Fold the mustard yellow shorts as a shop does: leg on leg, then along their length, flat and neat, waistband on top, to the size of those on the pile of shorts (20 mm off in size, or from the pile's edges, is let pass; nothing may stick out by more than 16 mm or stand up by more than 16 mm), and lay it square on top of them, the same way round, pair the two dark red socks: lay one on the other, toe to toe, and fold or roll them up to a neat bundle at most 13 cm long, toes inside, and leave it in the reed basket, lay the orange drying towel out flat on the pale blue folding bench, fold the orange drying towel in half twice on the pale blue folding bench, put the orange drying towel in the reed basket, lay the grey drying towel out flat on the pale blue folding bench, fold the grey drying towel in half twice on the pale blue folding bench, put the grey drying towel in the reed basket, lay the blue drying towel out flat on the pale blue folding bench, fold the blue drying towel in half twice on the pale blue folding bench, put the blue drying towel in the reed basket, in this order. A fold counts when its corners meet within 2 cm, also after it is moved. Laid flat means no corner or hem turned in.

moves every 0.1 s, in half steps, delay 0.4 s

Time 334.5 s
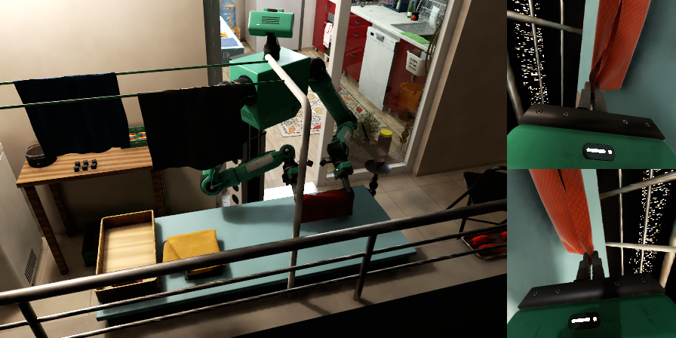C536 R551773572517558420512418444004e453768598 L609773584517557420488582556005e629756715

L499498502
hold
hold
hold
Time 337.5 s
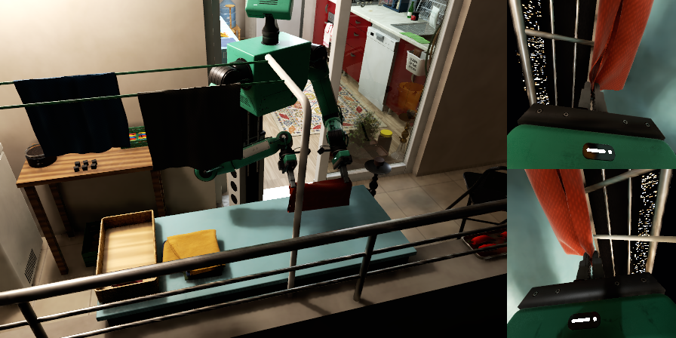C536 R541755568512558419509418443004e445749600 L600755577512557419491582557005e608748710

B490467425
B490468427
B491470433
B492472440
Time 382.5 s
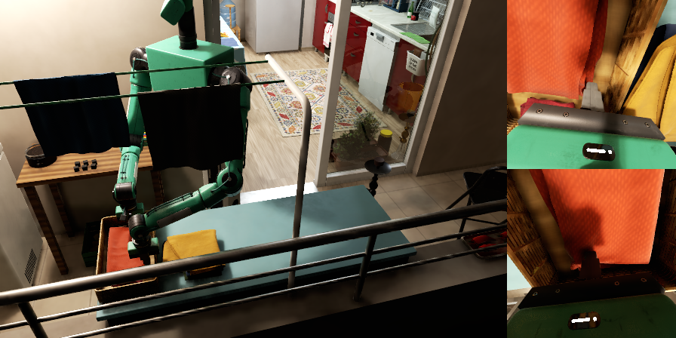C536 R370804557501600500403501477000e355747649 L395804506499600500597501523000e479723540

R497500512
R497500512
R497500512
R498498510
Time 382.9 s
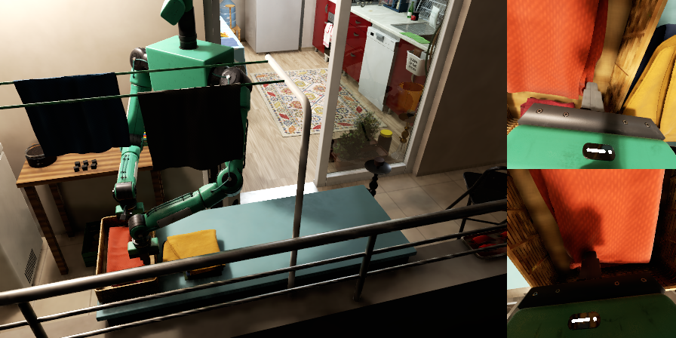C536 R370805558501600500403501477000e355748651 L395804506499600500597501523000e479723540

R499500508
R499500506
hold
hold
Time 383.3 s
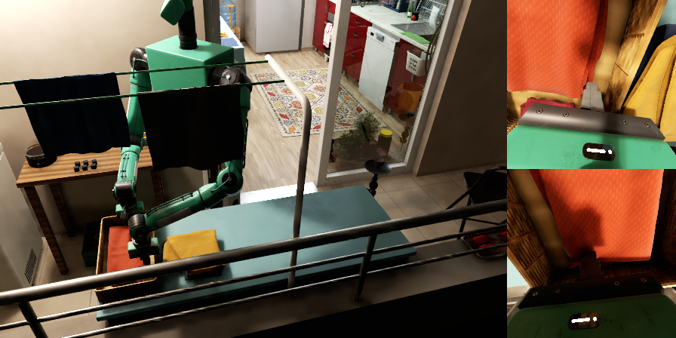C536 R369805560501600500403501477000e354748653 L395804506499600500597501523000e479723540

hold
R501500503
R499500506
R499500508
R498500510
R498500510
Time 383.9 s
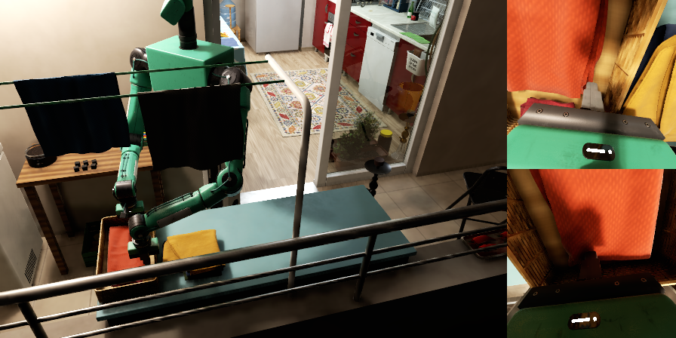C536 R369805560501600500403501477000e354748653 L395804506499600500597501523000e479723540

R498500510
R498500510
hold
R498500505
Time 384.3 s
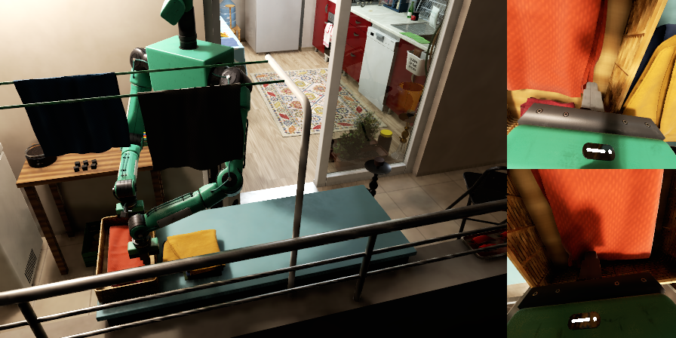C536 R369805562501600500403501477000e354749654 L395804506499600500597501523000e479723540

hold
hold
hold
hold
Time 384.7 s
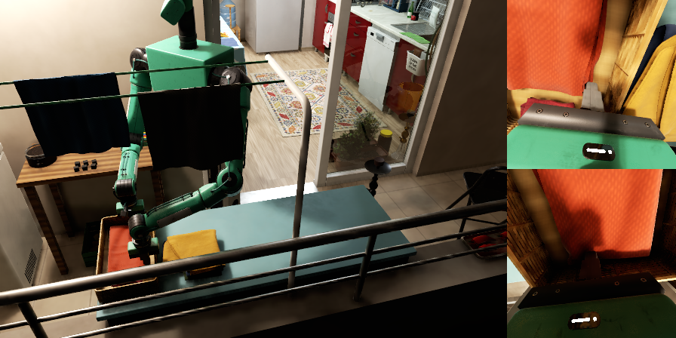C536 R369805563501600500403501477000e353749656 L395804506499600500597501523000e479723540

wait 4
R501488503 L501490503499500497500
R502476501 L504478502
R503464499499500502500 L504468502
R506454496 L501464503
R513454490 L501466503
R519458487 L499472502
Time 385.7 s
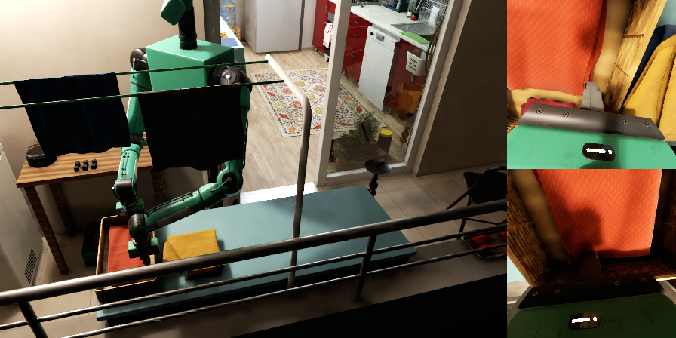C536 R369804563501600500403501477000e353749656 L395803506500600500597500523000e479723539

R524460485 L497476501
R527464484 L497478501
R529464484 L499480502
R529466484 L499480502
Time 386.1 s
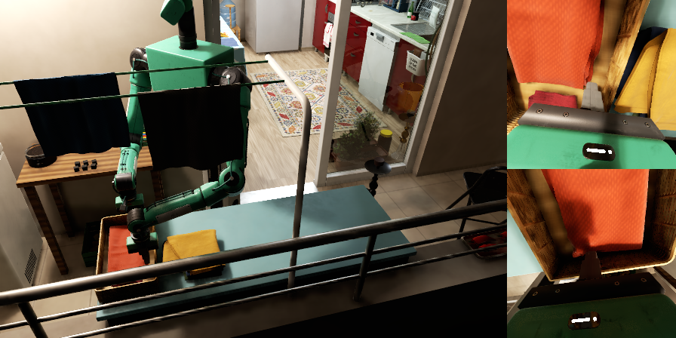C536 R370795562500600500403500477000e353748654 L395796506500600500597500523000e481721538

R521474487 L499484502
R511484494 L499490502
R505492498
R502496501
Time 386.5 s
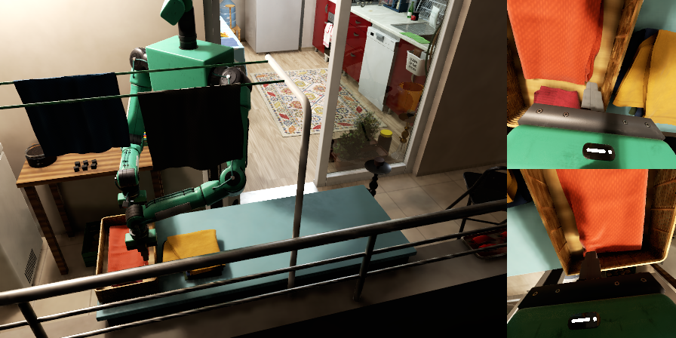C536 R376787558500600500403500477000e356747648 L395792506500600500597500523000e482719537

hold
hold
R498504505 L494502499
R495508511 L489506495
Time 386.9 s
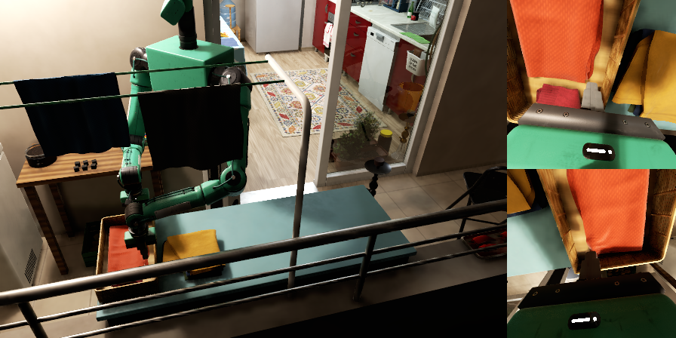C536 R379783556500600500403500477000e358747645 L395790506500600500597500523000e482719536

R493514516 L483510490
R492518518 L479512488
R492520518 L481514489
R493522516 L484516491
R495526515 L492518494
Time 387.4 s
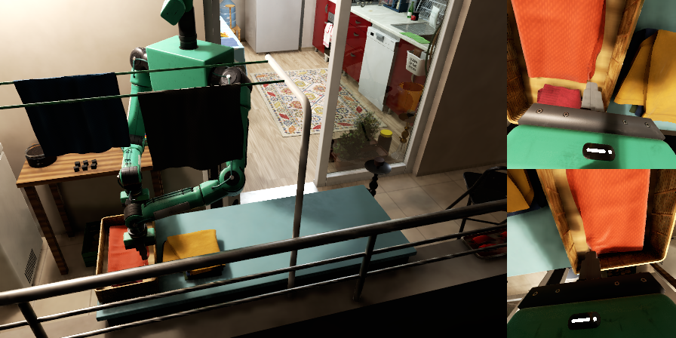C536 R379784556500600500403500477000e357747646 L394791505500600500597500523000e480719536

R495526515 L495518498
R496528514 L496518498
R497528512 L497518501
R498528510 L503518503
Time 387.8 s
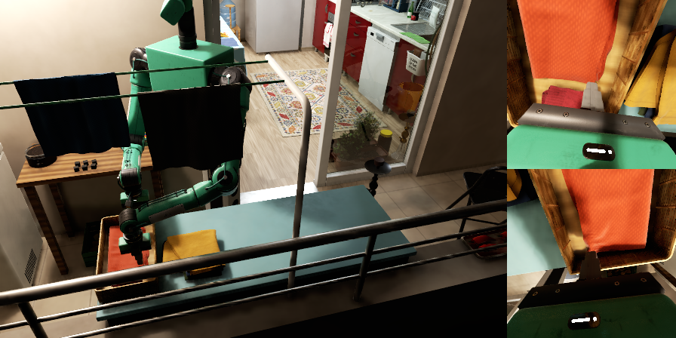C536 R377790560500600500403500477000e356748651 L389795502501600500597499523000e473719537

R499528506 L506514505
R500526504 L515512511
R502524505 L519510515
R505518504 L518506513
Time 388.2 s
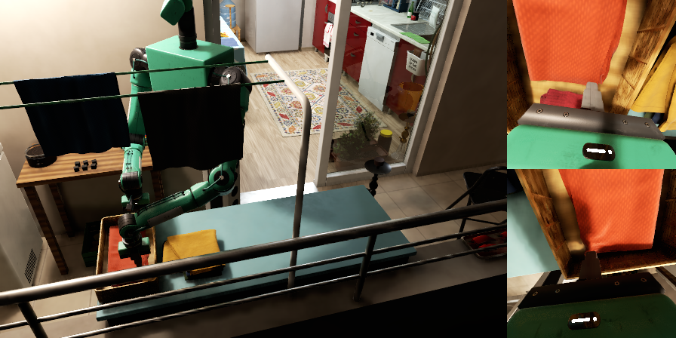C536 R376796562500600500403500477000e356749654 L389799501500600500597500523000e471720538

R504512502 L511502509
hold
hold
L501498503
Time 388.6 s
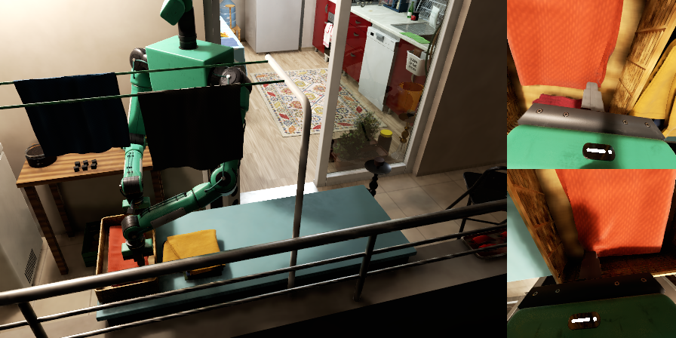C536 R376802563500600500403500477000e357750655 L391803503500600500597500523000e474722539

R501498503
hold
hold
hold
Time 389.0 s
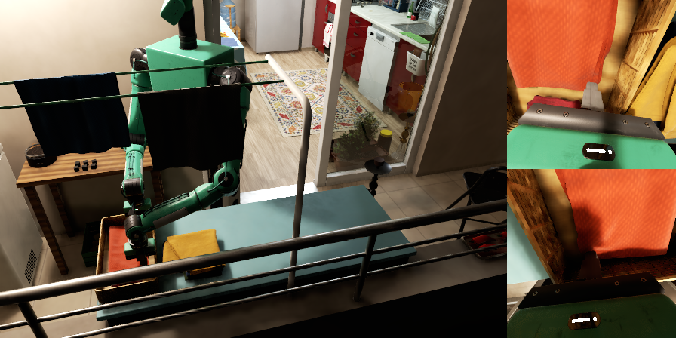C536 R377804563500600500403500477000e357750655 L393803504500600500597500523000e475722539

L501498503
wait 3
R499500502 L501500503
R499502502 L501502503
R499502502
R501502503 L499502502
hold
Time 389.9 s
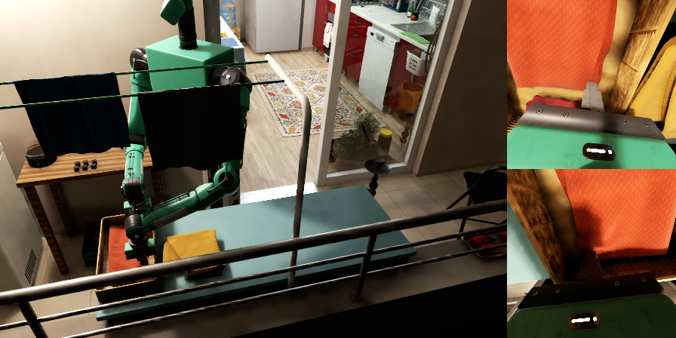C536 R377804563500600500403500477000e357750655 L393803504500600500597500523000e476722539

hold
R499502502 L501502503
hold
R499502502
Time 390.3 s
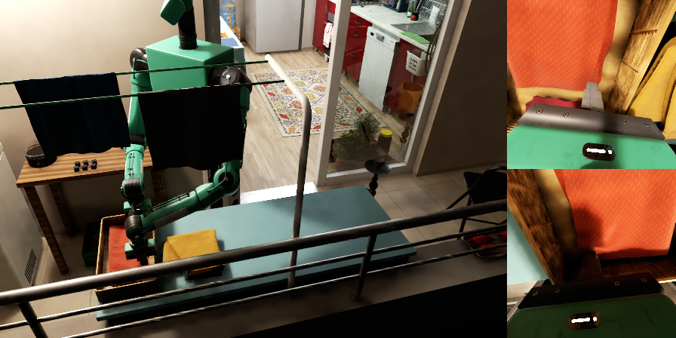C536 R377804563500600500403500477000e357750655 L393804504500600500597500523000e475722539

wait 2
R500490500 L499490502
R500476500502502501500 L499478502
R502460496 L501468503
R503450493 L503462503500502500500
R506448487 L503462503
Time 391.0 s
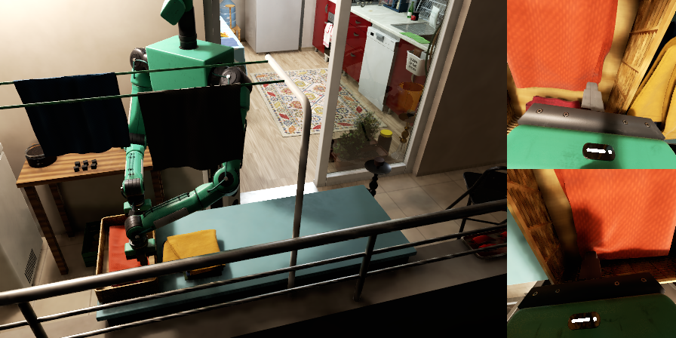C536 R377804563500600500403500477000e357750655 L393803504500600500597500523000e475722539

R508450482 L504466506
R508450477 L506472507
R507454479 L508476508
R505466485 L506480507
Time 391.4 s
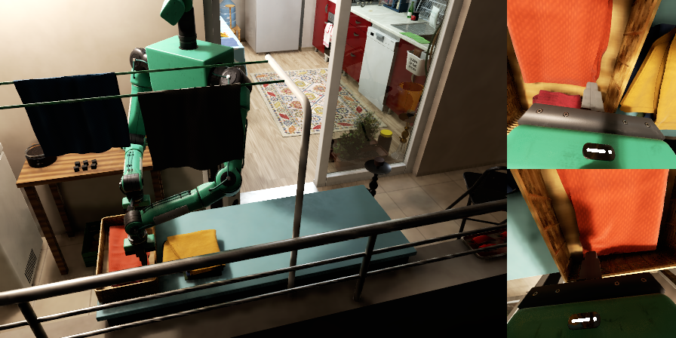C536 R377796562499600501402500478000e357749653 L393797504500600500598500522000e478721538

R504478491 L504486506
hold
R500496500
hold
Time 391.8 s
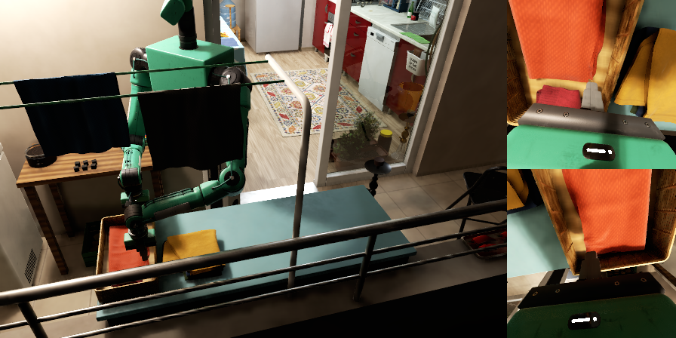C536 R379785556500600501402500478000e358747647 L394791505500600500598500522000e481719537

R499498502
R498496504498498499512 L501494503499500502512
R501484507492494499500 L508482506496502505500
R504470511486490498524 L518468508490506509516
R506458511477486497500 L525456509485510513500
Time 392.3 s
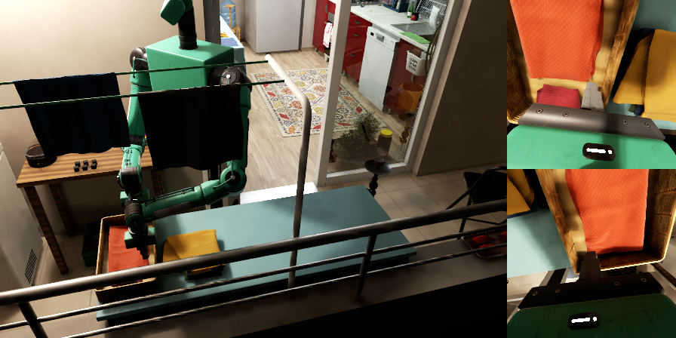C536 R379784555500600501402500478000e358746645 L395790506500600500598500522000e482719536

R502454510473482497500 L526450510481512518500
R494458508470482498500 L524452511481510522500
R489466506470482500500 L517456510481510522500
R482472507469482501500 L509462510481510522500
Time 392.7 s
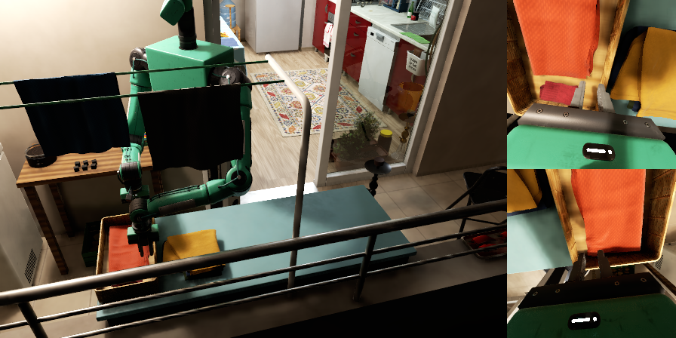C536 R379779556501600493404499472024e356747647 L397785506495600495598506519024e487719536

R475476507468482503500 L501464513482508525500
R466484511468484508500 L492468518483508528500
R462492516468484512500 L485472519483508529500
R457500518469484515500 L481476518482506531500
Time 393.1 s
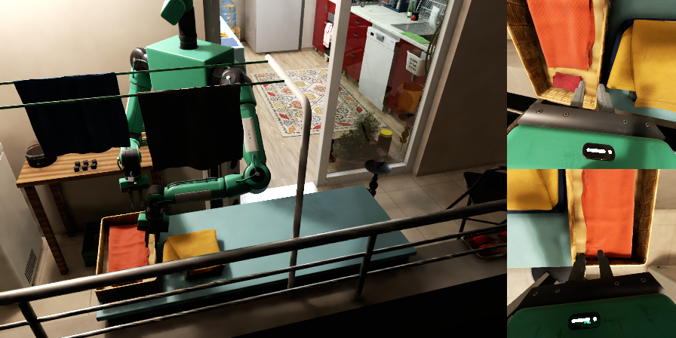C536 R378771557504596471409492460024e350748657 L402775508478596482597524509024e504716536

R454508521473486516500 L479482517484506532500
R455508524472486518500 L482486516484506530500
R457502523471486520500 L484484517484506530500
R457500523473488521500 L486480518484506530500
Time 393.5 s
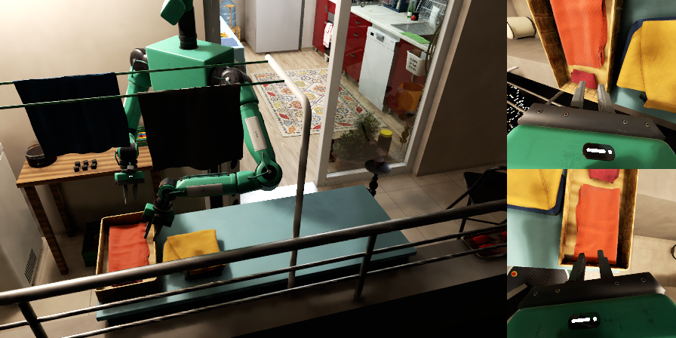C536 R370768560502586449415474453024e341748671 L400769511457586471590544499024e515716540

R459496523473488521500 L488480517485506528500
R462492521473488521500 L492478518486506527500
R468488518473488521500 L496478518486506527500
R470480517473490521500 L498476519487506525500
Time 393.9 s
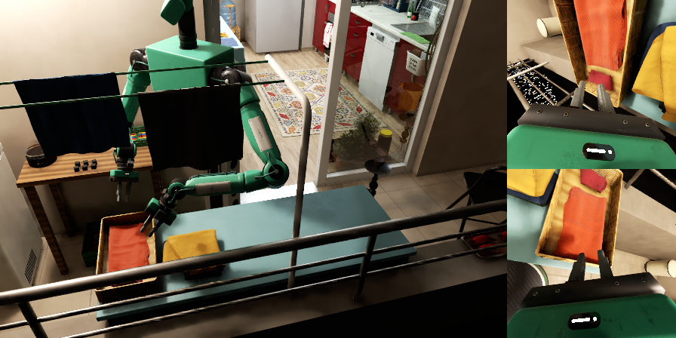C536 R360769564496574432426452452024e333744687 L396766515438570465577563489024e522718545

R471470516472490523500 L498472519487506525500
R473464512472490523500 L498468519487508525500
R477460507473492521500 L501470518488508523500
R481454504471492522500 L504468515489506524500
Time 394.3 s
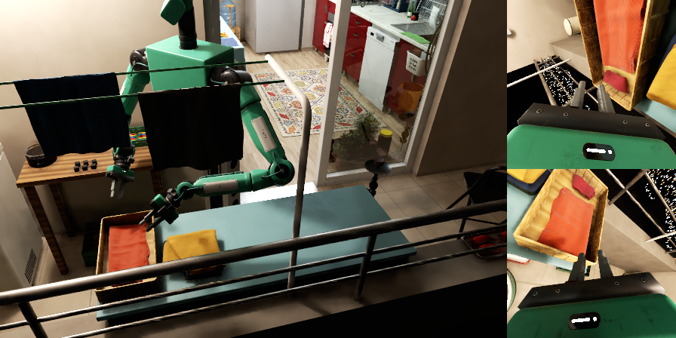C536 R352768569492558419440432458024e327739701 L395761518423552461562576478024e528722553

R481448503471494522500 L507466514489506524500
R482444501471494522500 L506464516490508522500
R483440499471494522500 L504464515490508522500
R483440499471496522500 L501464513489506524500
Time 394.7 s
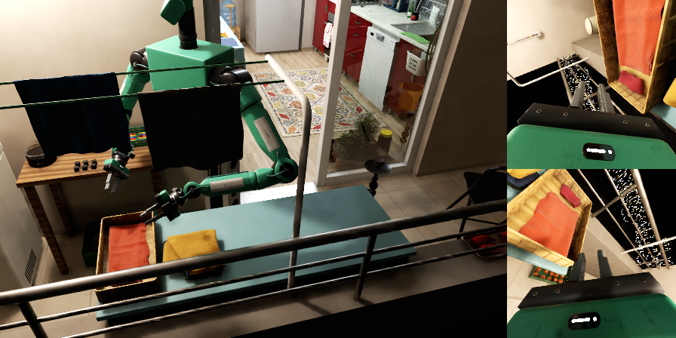C536 R346760571490538408456416470024e327736710 L395755522414533462546583468024e532726561

R482438501469498521500 L498464514491504525500
R482438501469500521500 L497464516493504525500
R482440501469500521500 L497464516495506526500
R482444501469500521500 L495466515494504528500
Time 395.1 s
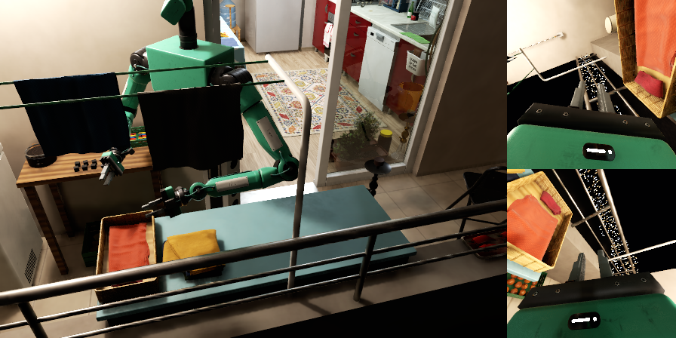C536 R342747571490516402473405487024e332737717 L396747525407515465529587460024e535729570

R479450502469502521500 L495466517496502529500
R478456505470504519500 L491468520497502531500
R477462512470506519500 L488470521498500534500
R476470514471508520500 L486474522499496537500
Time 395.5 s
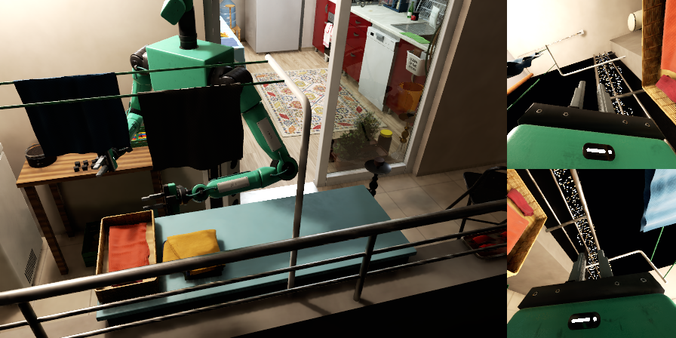C536 R338734571491491401489401510024e347743719 L395739528405495469510589455024e534736580

R476476514471508520500 L486474522499494537500
R476482515472510518500 L486478522500494535500e432532564
R477486516474510515500 L487480518502492534500e431526561
R479490517475510513500 L487482518503490537500e423524564
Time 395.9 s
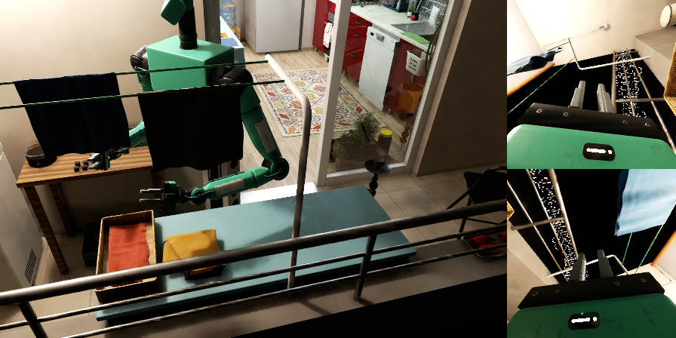C536 R333726572491469405505405531024e370751712 L393733532409472469488588453024e525744593

R481492518475512513500 L487482520502490536500e420520563
R483496519475512511500 L485484519502488534500e419514560
R486500518476514509500 L485486519505486533500
R488504517478514510500 L487486520505484533500
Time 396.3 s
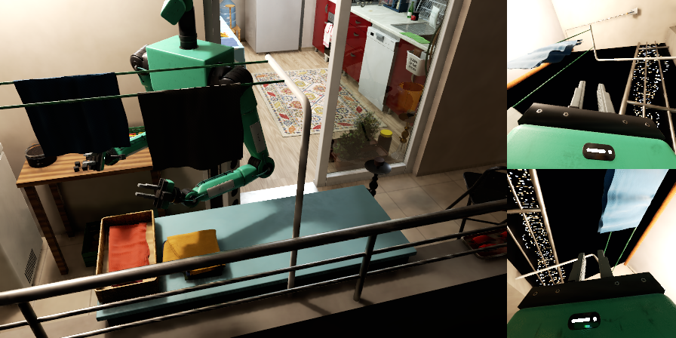C536 R328723576490447416521416550024e389754697 L390728536424446463465581453024e506753612

R490504517478512510500 L487488520506484531500
R492504514484510506500 L489490515505490524500
R497502507489506504500 L493494510502494514500
R501498503 L500496504
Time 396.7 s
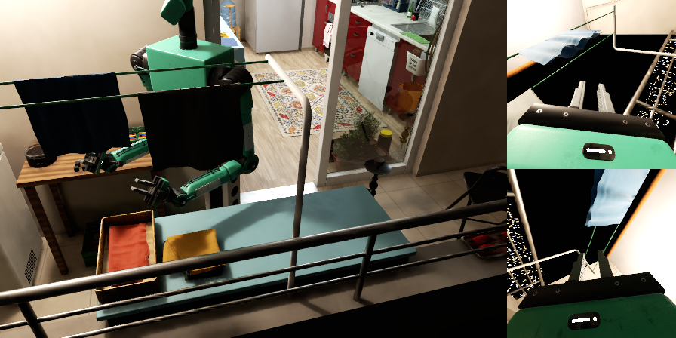C536 R325723579487434426532427560024e395754689 L387726540442432456452573451024e493755622

hold
L502498501499500502500
L501498503
R501500503
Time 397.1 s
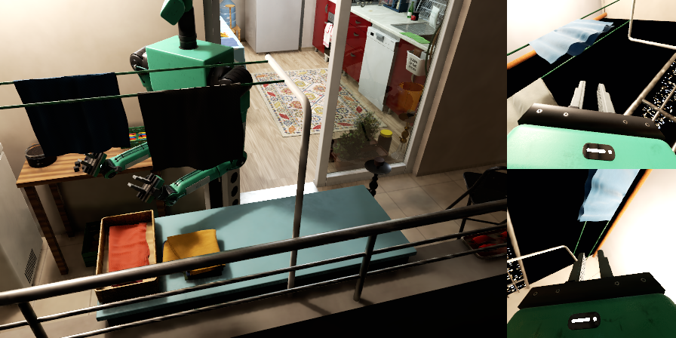C536 R323724581486426435539435565024e397754682 L384724542456426449445567449024e479754631

hold
hold
R504498502
L504498500
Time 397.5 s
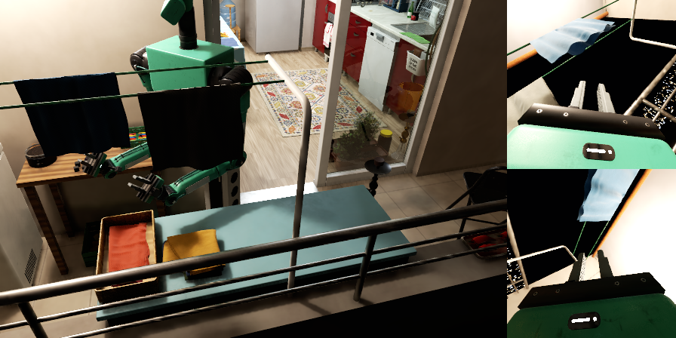C536 R323724581486426434539435565024e397754682 L385724542457425450445566449024e478754631

hold
L502500501
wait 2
B500500502
B500500510
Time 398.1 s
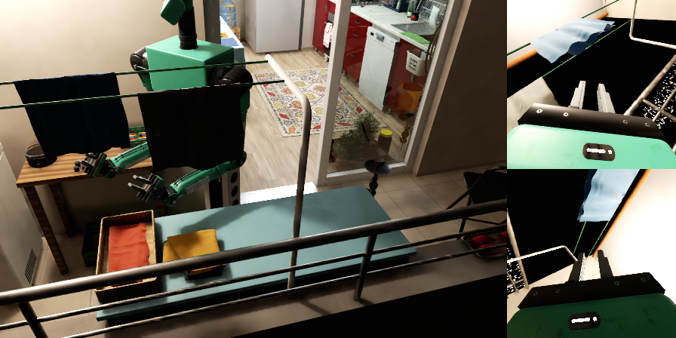C536 R323724582486426434539435565024e397754682 L385724542457425450445566449024e479754631

B500500521
B500500532
B500500543
B500500552
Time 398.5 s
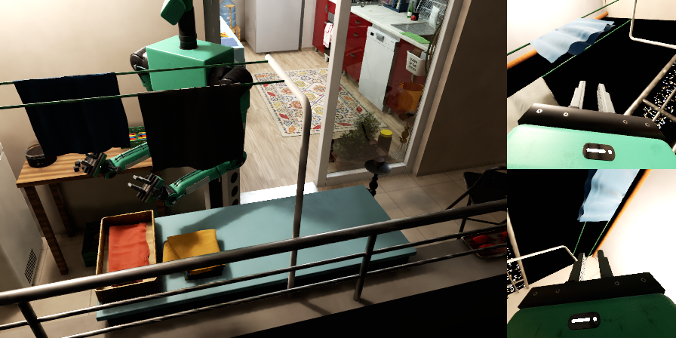C536 R323724581486426434539435565024e397754682 L385724542457425450445566449024e479754631

B500500559
R504498502 B500500565
B500500572
B500500575
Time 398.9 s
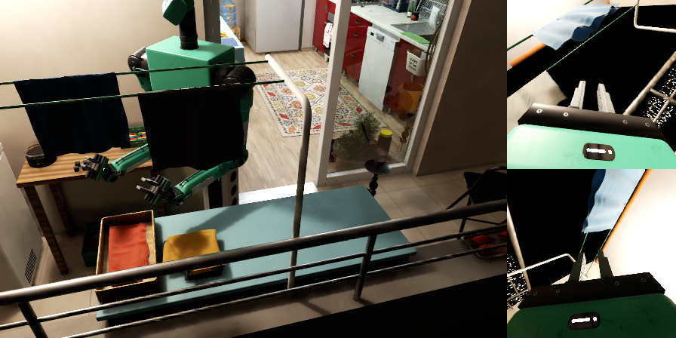C536 R331724571492426433533435569024e396754677 L396724537462425446450566444024e481754635

B500500577
B500500577
B500500575
B500500574
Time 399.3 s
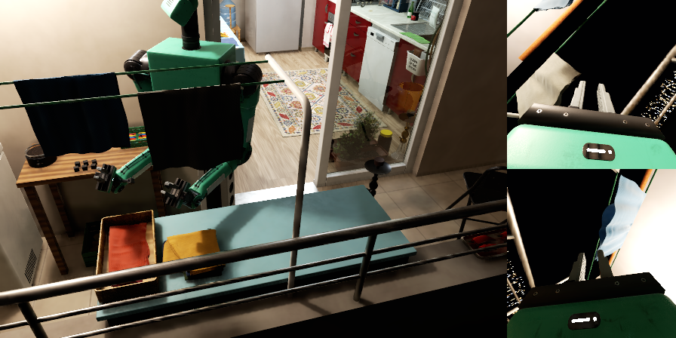C536 R352724551506426433518435574024e394754668 L422724531473425439462566435024e486754643

B500500570
B500500563
B500500554
B500500546
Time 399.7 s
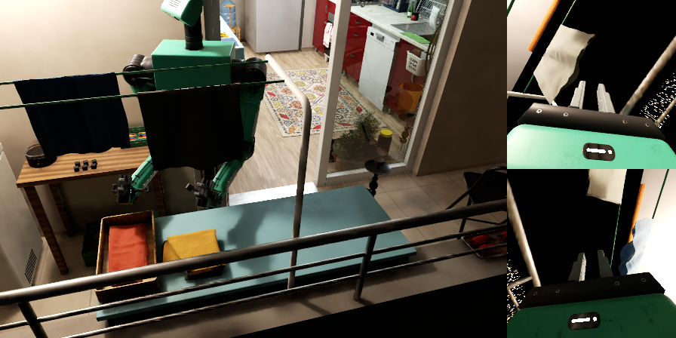C536 R380724533521426436501435576024e393754657 L453724530488425435478566428024e489754654

B500500538
B500500527
B500500516
hold
